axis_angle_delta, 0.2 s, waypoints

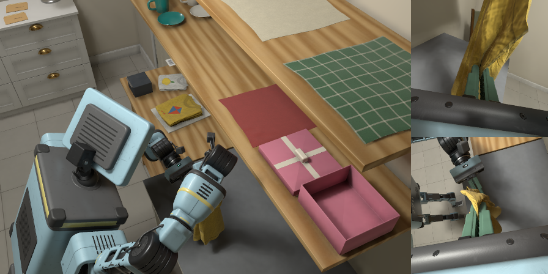R 486 -175 454, 0 57 -82, 100 -1 0, 3. L 480 -99 271, 26 -92 -28, -96 -28 0, 5. Base. Camera 157 -948 1449, 28 65 -71, 91 -42 -2

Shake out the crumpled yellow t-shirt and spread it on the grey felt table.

right position: 0.0 0.1 0.0; rotation: 0.55 0.27 -0.79 0.3; gripper: 0.0
left position: 0.3 3.1 1.3; rotation: 0.83 0.21 -0.51 5.0; gripper: 0.7
base: 0.0 0.0 0.0
